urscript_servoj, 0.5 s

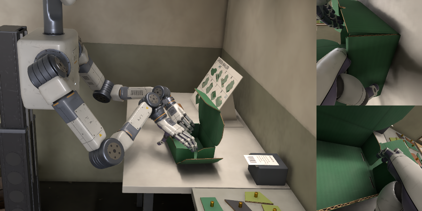R joints 34 9 -55 100 -14 -107 77, 543 -57 40, 13 -8 -99, 83 -53 16, 96, tips 15 -36 106, 21 130 107, 4 130 108, -13 131 104, -31 125 84. L joints 25 31 -31 96 60 -49 -83, 613 133 31, 71 -3 -71, 3 100 -1, 9, tips 18 -38 123, 21 -63 124, 4 -61 125, -12 -60 121, -28 -61 109. Torso joints 693. Base. Camera 348 -1442 745, 7 93 -35, 100 -6 5
servoj([0.5918, 0.1575, -0.9605, 1.7445, -0.2427, -1.8684, 1.3526]) # right
rq_move(0) # right
set_thumb([0.015, -0.036, 0.106]) # right
set_index([0.021, 0.130, 0.107]) # right
set_middle([0.004, 0.130, 0.108]) # right
set_ring([-0.013, 0.131, 0.104]) # right
set_little([-0.031, 0.125, 0.084]) # right
servoj([0.4314, 0.5387, -0.5409, 1.6734, 1.0405, -0.8525, -1.4530]) # left
rq_move(232) # left
set_thumb([0.018, -0.038, 0.123]) # left
set_index([0.021, -0.063, 0.124]) # left
set_middle([0.004, -0.061, 0.125]) # left
set_ring([-0.012, -0.060, 0.121]) # left
set_little([-0.028, -0.061, 0.109]) # left
set_torso([0.693])
set_base([0.000, 0.000, 0.0000])

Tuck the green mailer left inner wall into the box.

servoj([0.5945, 0.1547, -0.9591, 1.7358, -0.2403, -1.8646, 1.3514]) # right
set_middle([0.004, 0.131, 0.108]) # right
set_ring([-0.012, 0.131, 0.105]) # right
set_little([-0.031, 0.125, 0.083]) # right
servoj([0.3605, 0.5371, -0.5446, 1.6721, 1.0111, -0.6653, -1.5848]) # left
rq_move(175) # left
set_thumb([0.015, -0.025, 0.124]) # left
set_index([0.021, -0.070, 0.125]) # left
set_middle([0.004, -0.070, 0.124]) # left
set_ring([-0.012, -0.070, 0.121]) # left
set_little([-0.028, -0.072, 0.109]) # left
set_base([0.000, 0.000, -0.0005])
